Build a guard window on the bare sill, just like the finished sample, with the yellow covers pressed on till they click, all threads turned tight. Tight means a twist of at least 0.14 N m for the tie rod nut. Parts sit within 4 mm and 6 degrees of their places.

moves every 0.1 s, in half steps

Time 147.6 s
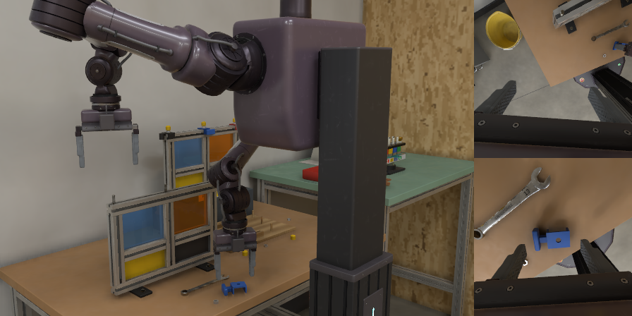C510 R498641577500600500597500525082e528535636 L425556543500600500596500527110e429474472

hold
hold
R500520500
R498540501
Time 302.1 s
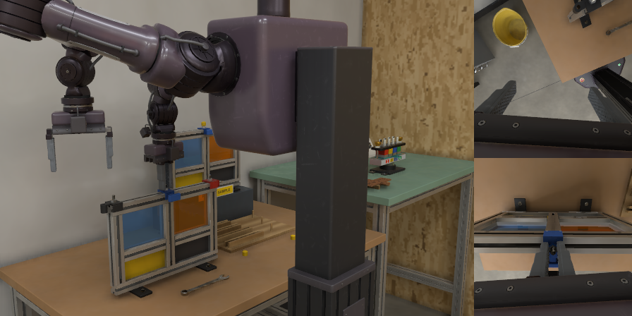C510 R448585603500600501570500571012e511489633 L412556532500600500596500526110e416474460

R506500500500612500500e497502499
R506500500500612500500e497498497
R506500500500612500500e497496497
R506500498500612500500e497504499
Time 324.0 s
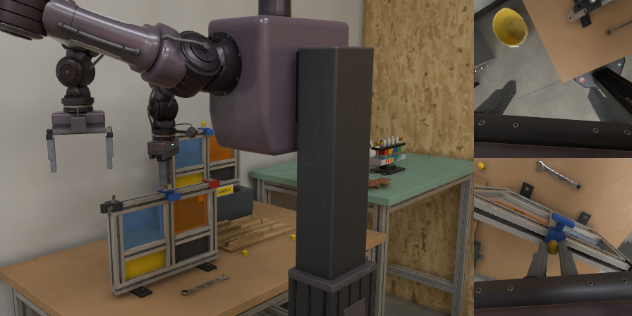C510 R449582603500600500476500403017e511486633 L412556532500600500596500526110e416474460

hold
hold
R504496501500500500515
hold
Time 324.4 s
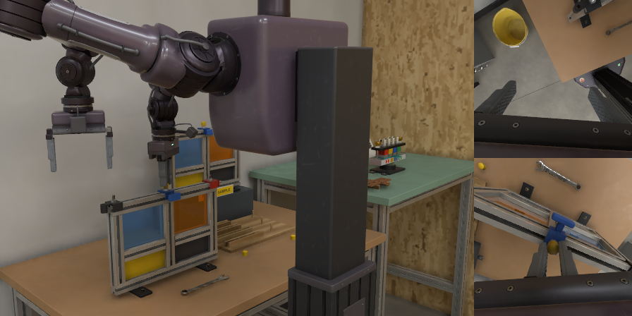C510 R449582603500600500476500403017e511486633 L413556532500600500596500526110e417474460

hold
hold
hold
hold
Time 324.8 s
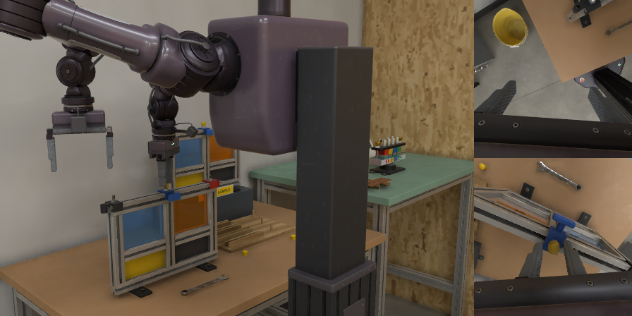C510 R449582603500600500476500403032e511486633 L413556532500600500596500526110e416474460

R502488499
R502464499
R518452511500500500504
R553460537e548454522
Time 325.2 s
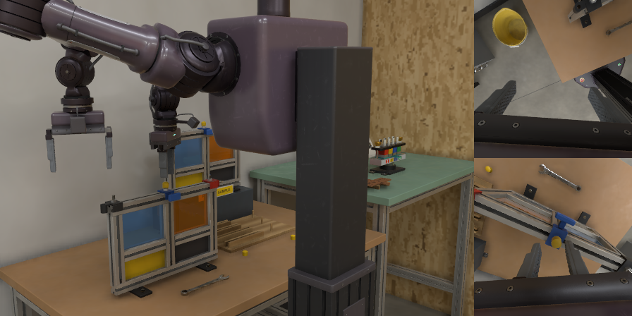C510 R451575605500600500476500403036e514483634 L412556532500600500596500526110e416474460

R580476559e576456535
R595498573e589482543
R601514577
R601518577
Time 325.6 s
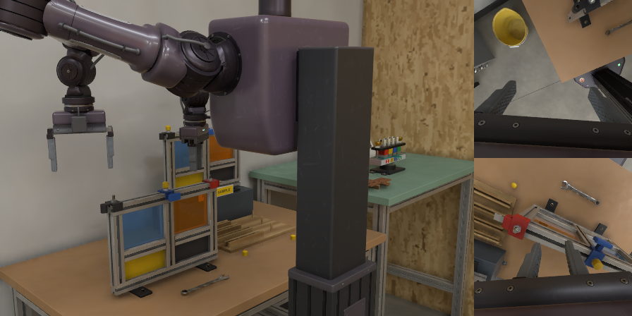C510 R472575622500600500476500403036e534477643 L413556532500600500597500526110e416474460

R598520576
R598520574
R600526573
R597538572500502500500
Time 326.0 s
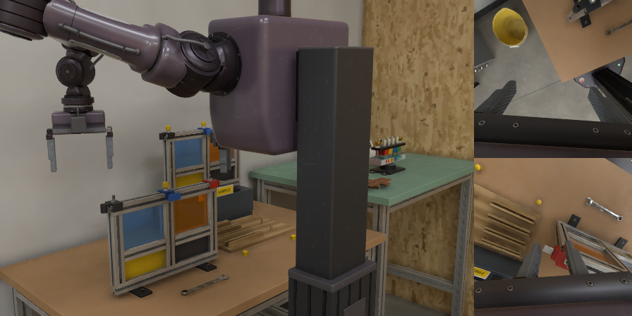C510 R493581639500600500476500403036e558481648 L413556532500600500596500526110e417474460

R592552570
R584566564
R580574561e566554494
R580576559e563562491
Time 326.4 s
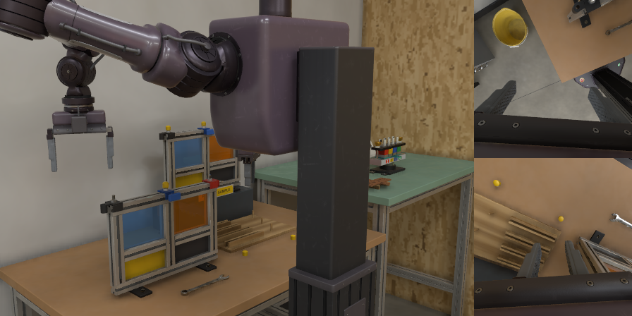C510 R512596653500600499475499403036e576491648 L413556532500600500596500526110e416474460

R580578561e547548490
R578576560e534536488 Le499498503
R577576558
R578576560
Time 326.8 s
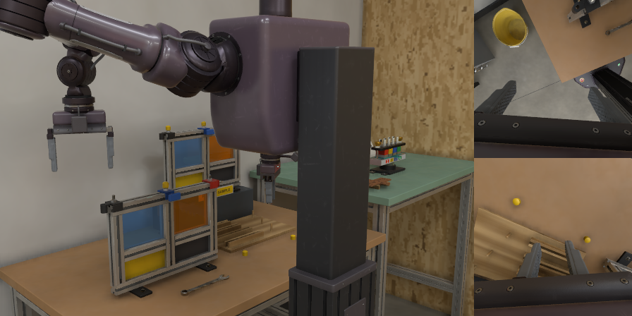C510 R529614667500600499475499403036e585500645 L413556532500600500596500526110e417474460

R578576560
R577578558
R572576553
R557576542
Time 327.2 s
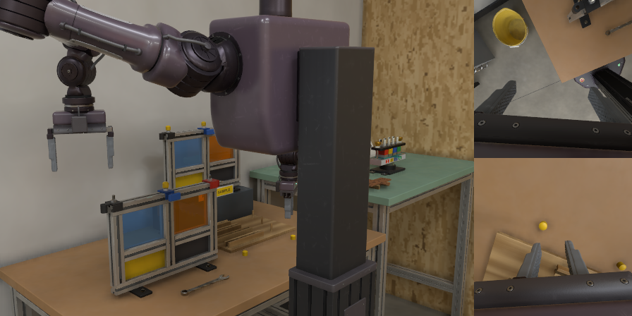C510 R545632680500600499475499403036e584506645 L413556532500600500596500526110e416474460

R537570527
R517554511
R503534501
R499514498
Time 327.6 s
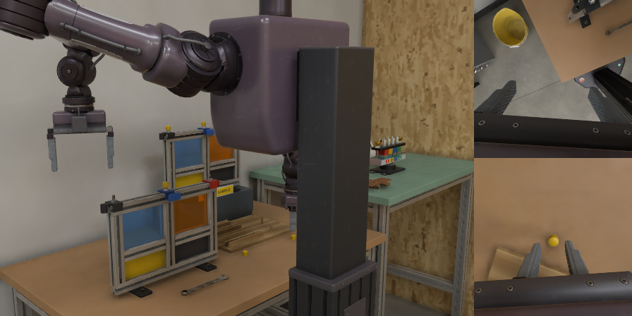C510 R549643683500600499475499403036e578513646 L413556533500600499596500526110e416474460

hold
hold
hold
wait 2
R499498496
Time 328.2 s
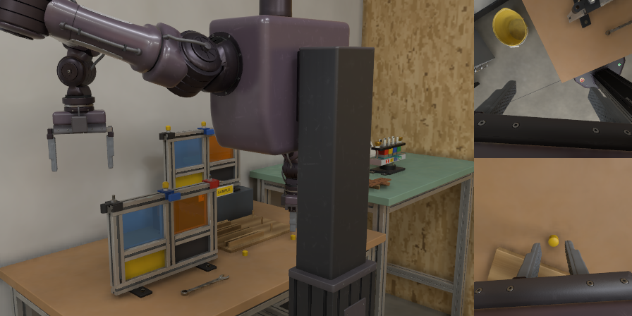C510 R549643683500600500475500403036e578514646 L413556532500600499596500526110e416474460

hold
hold
hold
R499516498
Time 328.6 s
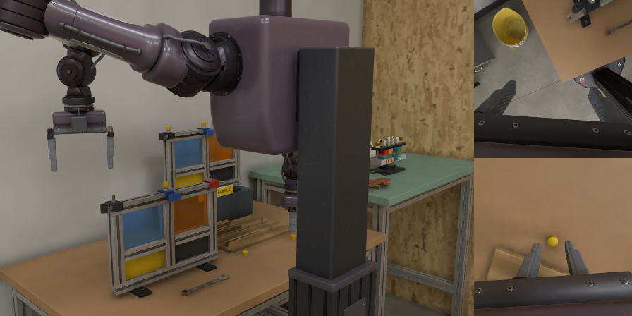C510 R548643683500600500475500403036e578514646 L413556532500600499596500526110e416474460

R498532501
R497534499
R498528501
R499514498
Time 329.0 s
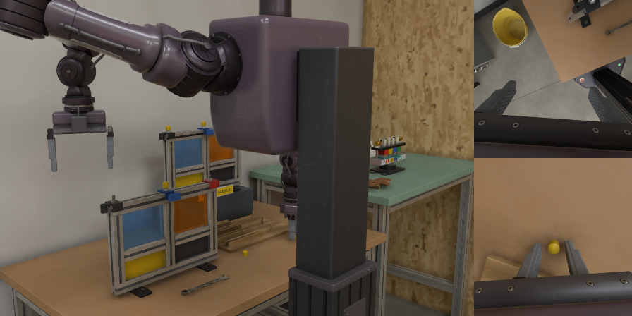C510 R548651683500600499475499403036e573519645 L413556532500600499596500526110e416474460

hold
hold
R502498499502500499464
hold
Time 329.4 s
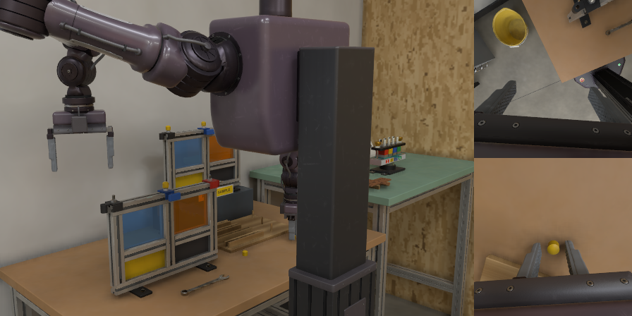C510 R548650683500600500475500403036e573520645 L413556532500600500596500526110e416474460

hold
hold
hold
hold
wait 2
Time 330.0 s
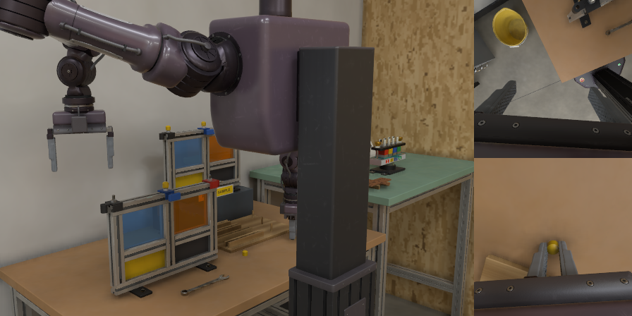C510 R548651683500600500475500403016e573520645 L413556532500600499596500526110e416474460

R499478498
R496456495
R480434484
R460420471
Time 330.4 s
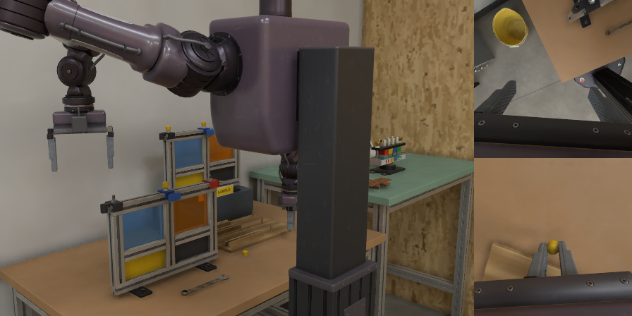C510 R545640681500600501475501403016e578514646 L413556532500600499596500526110e416474460

R442416461
R431420454
R426422452
R423422450e489476506
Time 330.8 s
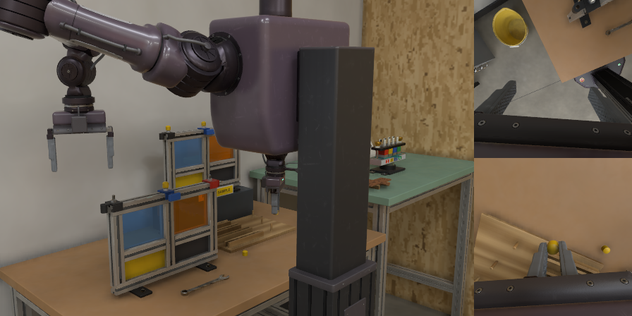C510 R529622671500600501475501403016e582506646 L413556532500600499596500526110e416474460

R425422450e482476508
R428422451e474474511
R428422451
R426420452
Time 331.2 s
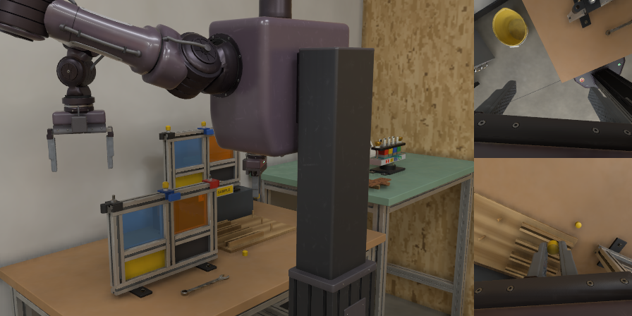C510 R513604661500600501475501403016e578501647 L413556532500600500596500526110e417474460

R426422452
R428422451
R425424450498500501500e437470509
R423428450e426446507
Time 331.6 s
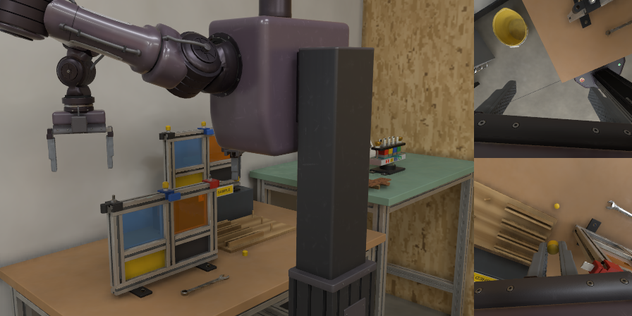C510 R498589651500600500475500403016e568495649 L413556532500600499596500526110e417474460

R423438448e418442501
R423450448e413448494
R434466455e423464491
R448480465e440484491
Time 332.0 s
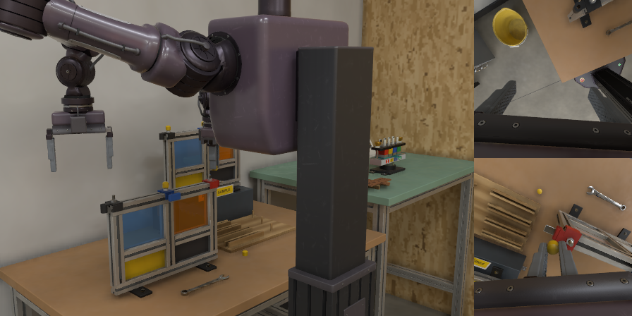C510 R480578640500600500475500403016e551484649 L412556532500600500596500526110e416474460

R463494473e451498492
R475504483
R489506491
R499502496
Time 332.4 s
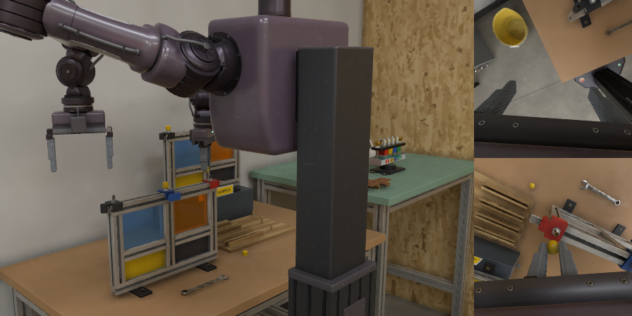C510 R475578636500600500475500403016e544484648 L413556532500600500596500526110e417474460

hold
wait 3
R504500501
hold
hold
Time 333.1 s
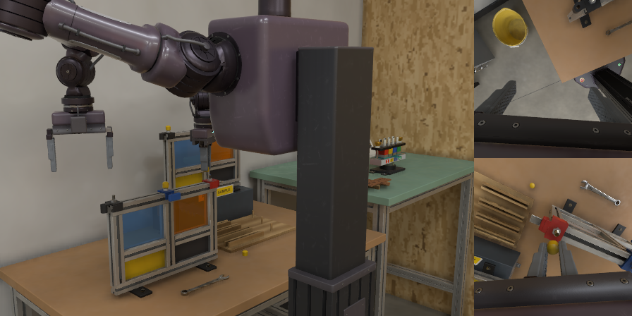C510 R475578636500600500475500403016e544484648 L413556532500600500596500526110e417474460

hold
R510500492500498500500
R517500488
R517502488
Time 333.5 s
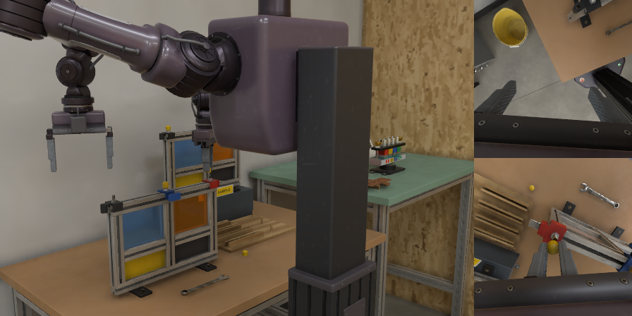C510 R477579635500600500476500403016e545484648 L413556532500600500596500526110e417474460

R512504492
R508506493
R505506496
R504508499
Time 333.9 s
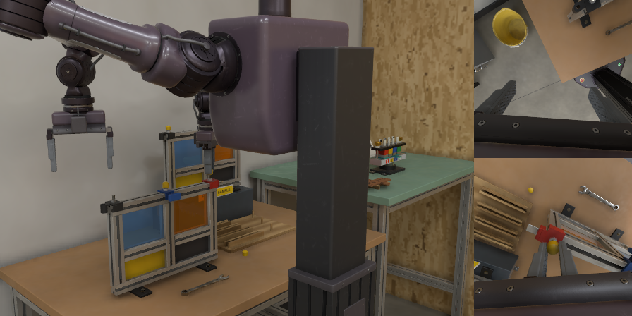C510 R478580634500600500476500403016e546485648 L413556532500600500596500526110e417474460

R504510499502500499500
hold
hold
hold
R503504501
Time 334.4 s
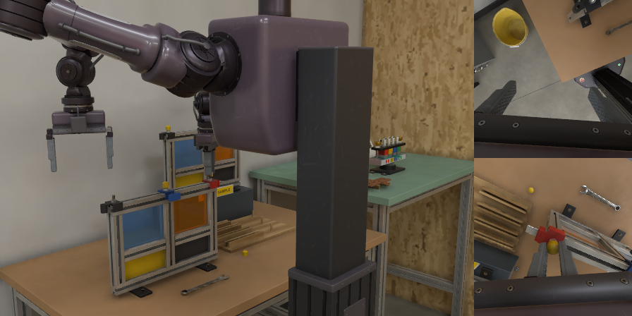C510 R478581634500600501476501403016e546485648 L413556532500600500596500526110e417474460

R503510501
R504514499
R504512499
R504514499
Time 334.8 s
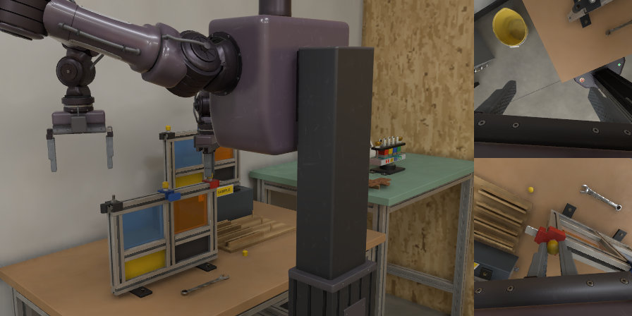C510 R478583634500600501476501403016e545486648 L413556532500600500596500526110e416474460

R504512501
R504504501
R504496501
R504494501
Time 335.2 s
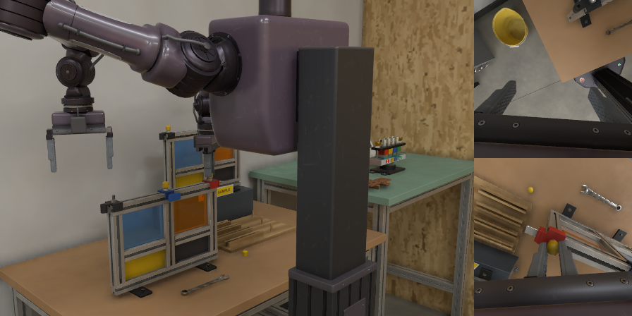C510 R478583634500600501476501403016e545486648 L413556532500600500596500526110e416474460

hold
hold
hold
R504494501500500500516
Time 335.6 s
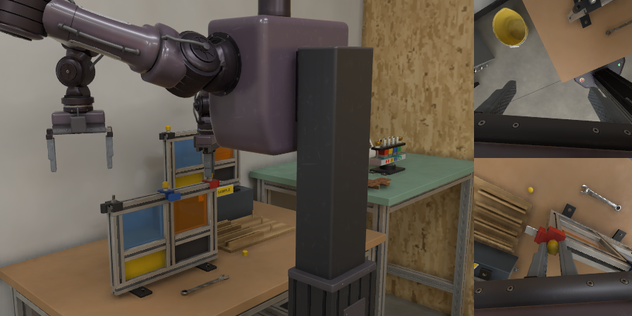C510 R478583634500600501476501403016e546486648 L413556532500600500596500526110e417474460

hold
hold
hold
hold
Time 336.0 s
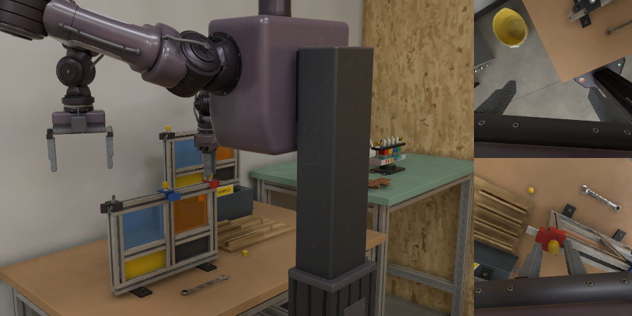C510 R479582634500600501476501403032e546486648 L413556532500600500596500526110e417474460

hold
R502496499
R502474499
R509456501501500502504e511470496
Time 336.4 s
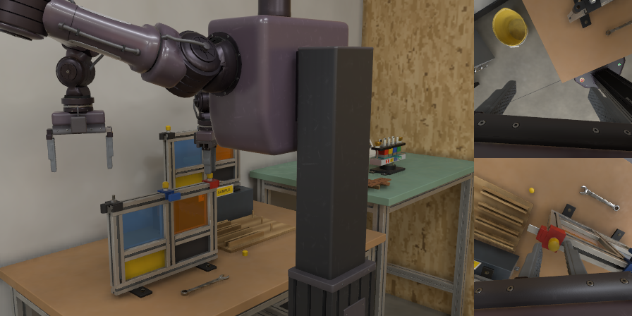C510 R478578634500600501476501403032e546485648 L413556532500600500596500526110e416474460

R541466513502500506500e551476501
R575492527501500510500e592498504
R588534533501502510500
R581570533501502510500
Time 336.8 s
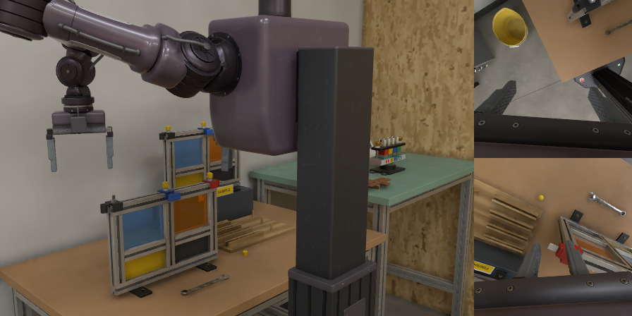C510 R491579639494600502476501403036e564484649 L413556532500600500596500526110e417474460

R557600525501500510500
R534616513504500511500
R523622507504502511500
R521622505503500509500e512566498
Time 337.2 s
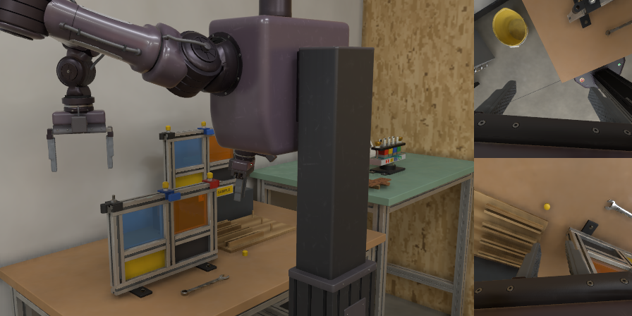C510 R501607643486599504475500403036e574496649 L413556532500600500596500526110e417474460

R522622507503500508500e501568497
R522622507
R517612507
R510598503
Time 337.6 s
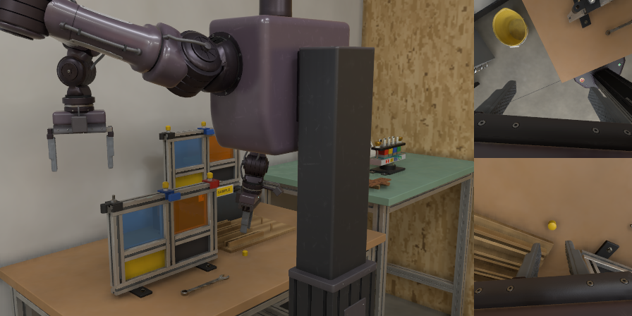C510 R505633645484599504475500403036e571510648 L413556532500600500596500526110e416474460

R504574501e477550493
R501550497
R501524497
hold
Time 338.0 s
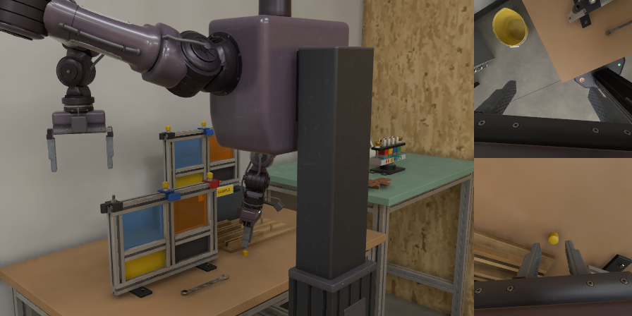C510 R506643645483598504475500403036e568517647 L413556532500600500596500526110e416474460

hold
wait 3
R499498498
hold
R499498498
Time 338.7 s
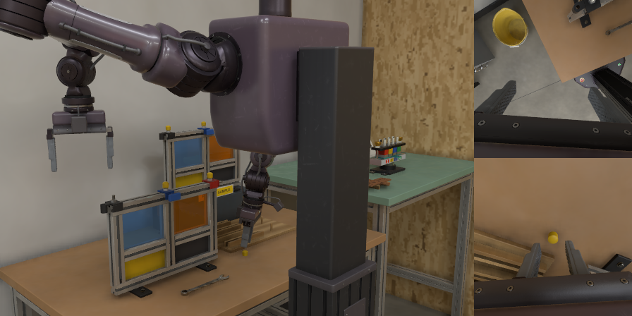C510 R505642645483598504475500403036e568517647 L413556532500600500596500526110e416474460

hold
hold
hold
R498518501
R496536501
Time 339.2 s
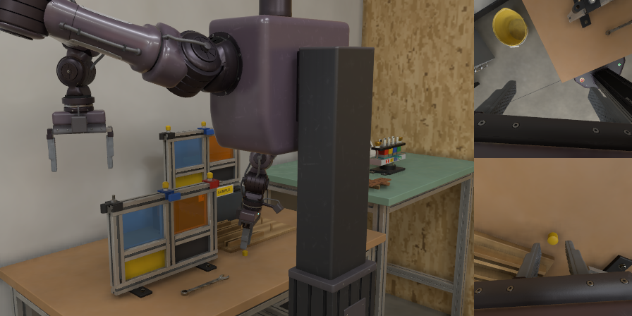C510 R505645645483598504475500403036e566518647 L413556532500600500596500526110e416474460

R498536501
R500526500
R502514499
hold
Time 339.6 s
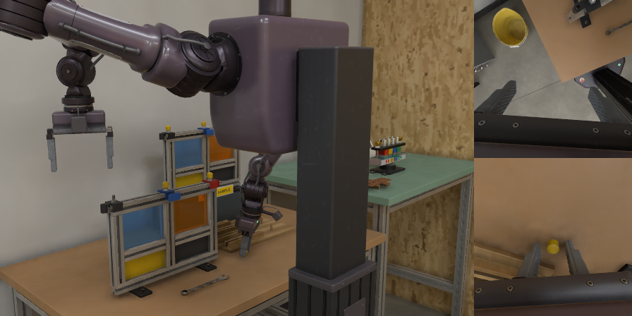C510 R504650645483598504475500403036e563522646 L413556532500600500596500526110e416474460

hold
R502498499500500500464
hold
R500500500
hold
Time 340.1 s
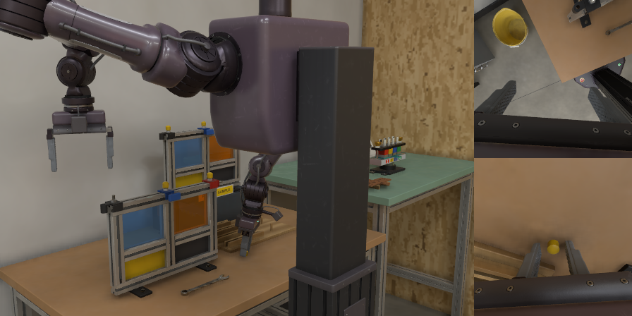C510 R504650645483598504475500403032e563522646 L413556532500600500596500526110e416474460

hold
hold
hold
hold
R501478497
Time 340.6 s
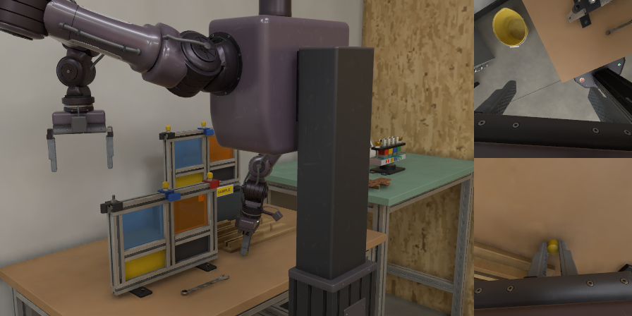C510 R504651645483598504475500403017e563522646 L413556532500600500596500526110e416474460

R501454497
R497426497e522460509
R494404494e529450509
R490390489e530448507
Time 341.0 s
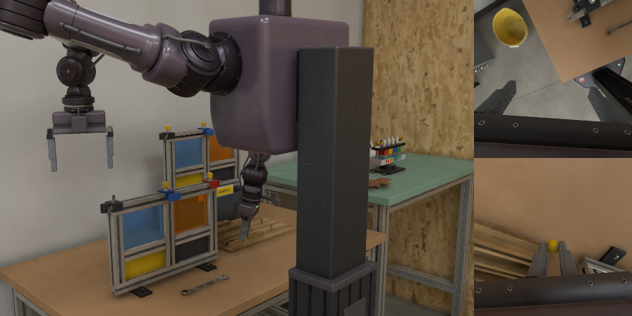C510 R504635645483598504475500403017e570514647 L413556532500600500596500526110e416474460

R487384486e527450503
R484382484
R484382484
R481384483499498498500
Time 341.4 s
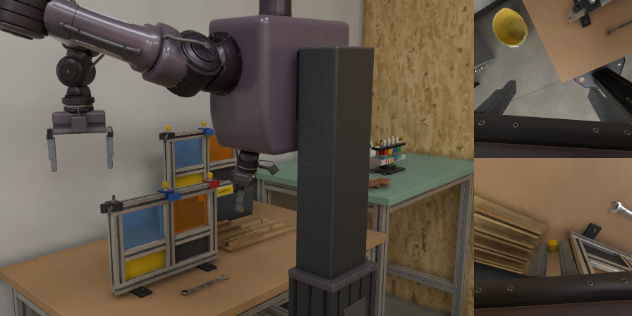C510 R500609642483598505475500403017e577504647 L413556532500600500596500526110e416474460

R478386480499494498500
R474386475499484498500e489460504 Le499496504
R467392467500474500500e472458505
R448414453500470500500
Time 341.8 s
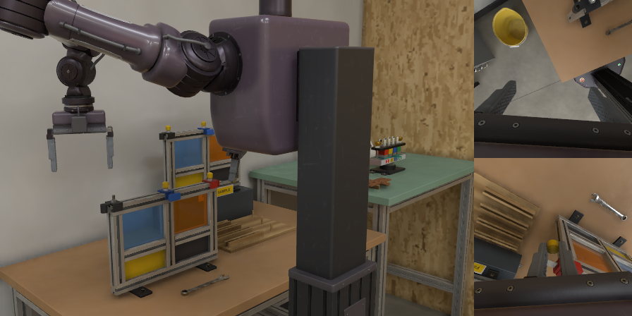C510 R494584636482598503486501401017e576495648 L413556532500600499596500526110e417474460

R429442436499470498500
R417470425499470498500
R412490423498468501500e386486501
R411498421498468501500
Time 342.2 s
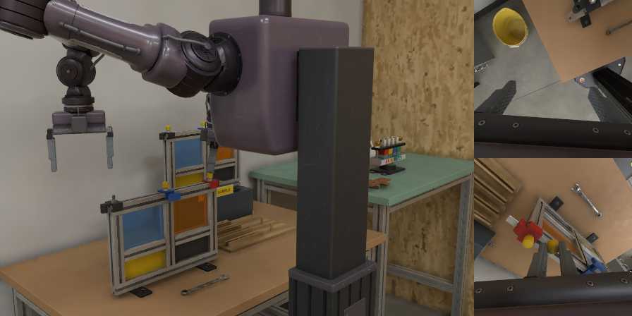C510 R477577621483599498510500401017e554491650 L413556532500600499596500526110e417474460

R413496420501470502500
R415496420501470502500
R413496420499470503500
R413498420498470501500e393496455
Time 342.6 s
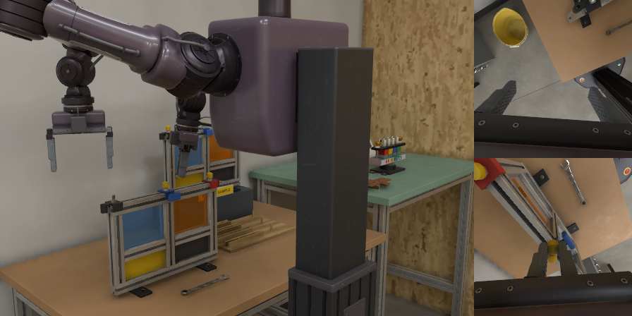C510 R457576603484599494533500406017e529491644 L413556532500600500596500526110e417474460

R414500422500470500500e396494445
R414500424501470502500e404498438
R415502421501470502500e410502430
R417502425501472502500e415504421
